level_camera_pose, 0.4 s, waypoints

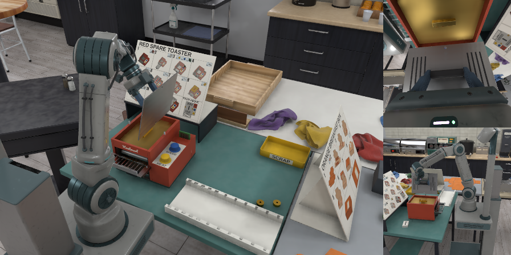R -142 612 1025, 54 80 -26, 44 0 90, 80. Base. Camera 913, 0 58 82, 100 0 0
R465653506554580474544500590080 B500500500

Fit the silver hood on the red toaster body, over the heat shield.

R460653509524596488544500590062
